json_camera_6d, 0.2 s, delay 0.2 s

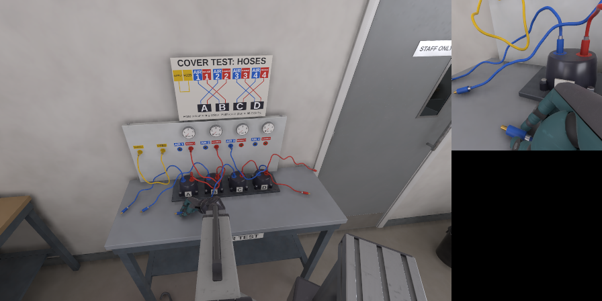R -217 311 1007, -66 70 29, -28 -58 76, 0, tips 20 37 122, 16 63 122, 6 36 87, -8 31 78, -18 32 71. Base. Head -64 35. Camera 1696, 0 -82 -58
{"arm": {"position": [-0.217, 0.311, 1.007], "rotation": [-0.698, -0.417, -0.581, -0.284, -0.584, 0.760], "gripper": 0.000, "thumb": [0.020, 0.037, 0.122], "index": [0.016, 0.063, 0.122], "middle": [0.006, 0.036, 0.087], "ring": [-0.008, 0.031, 0.078], "little": [-0.018, 0.032, 0.071]}, "base": [0.000, 0.000, 0.000], "head": [-1.123, 0.615]}

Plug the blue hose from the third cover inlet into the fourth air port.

{"arm": {"position": [-0.218, 0.313, 1.009], "rotation": [-0.700, -0.416, -0.581, -0.283, -0.586, 0.760], "gripper": 0.000, "thumb": [0.018, 0.057, 0.113], "index": [0.019, 0.042, 0.116], "middle": [0.006, 0.034, 0.083], "ring": [-0.008, 0.031, 0.074], "little": [-0.017, 0.031, 0.067]}, "base": [0.000, 0.000, 0.000], "head": [-1.123, 0.615]}
